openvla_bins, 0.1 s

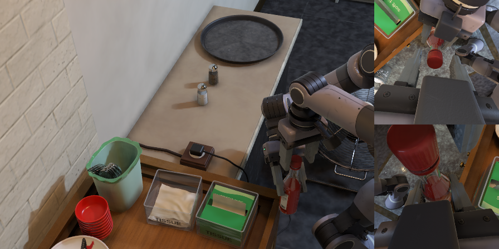R 256 159 1189, 15 97 -17, -99 14 -8, 46. L 254 81 1120, 5 72 69, 94 -26 21, 52. Camera 1194, -5 -72 -69

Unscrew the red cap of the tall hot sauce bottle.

128 128 128 128 128 128 99 128 128 128 128 128 128 142
